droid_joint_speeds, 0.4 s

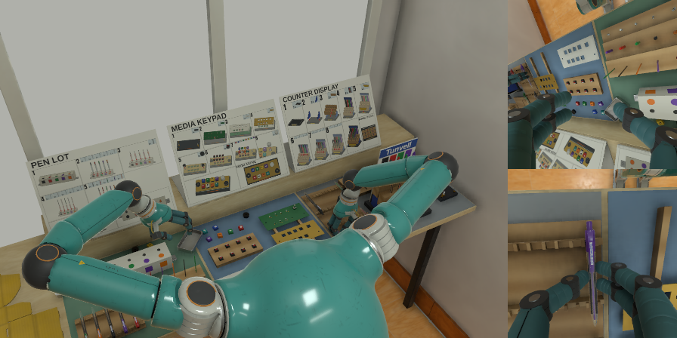R joints 75 97 -90 113 94 -53 -59, 365 -407 23, 0 10 -100, 0 100 10, 6, tips 0 -12 146, 12 11 147, -12 11 147. L joints 110 85 -91 117 125 -56 -65, 421 160 235, 1 -50 -86, 34 82 -47, 50, tips 0 34 145, 12 -33 147, -12 -32 146. Torso joints 458. Base. Camera -542 394 1259, 69 -35 -63, -45 -89 0

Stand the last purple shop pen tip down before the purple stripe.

[0.07, 0.29, 0.10, 0.19, -0.06, -0.10, -0.22, 1.00, 0.000, 0.005, -0.002, 0.000, -0.003, -0.001, 0.000, -0.003, 0.000, 0.00, 0.00, 0.00, 0.00, 0.00, 0.00, 0.00, 0.61, 0.000, 0.000, 0.000, 0.000, 0.000, 0.000, 0.000, 0.000, 0.000, 0.000, 0.000, 0.000, 0.000]
